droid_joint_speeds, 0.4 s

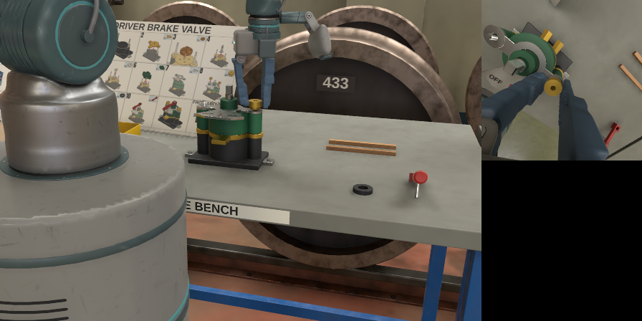R joints 33 30 112 1 38 135, 452 -276 988, 1 0 -100, 18 -98 0, 28. Torso joints 247. Camera -670 -273 1251, 94 3 -33, 4 -100 1

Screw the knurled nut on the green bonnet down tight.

[0.01, -0.01, 0.02, 0.00, 0.01, 0.90, 0.52, 0.000]
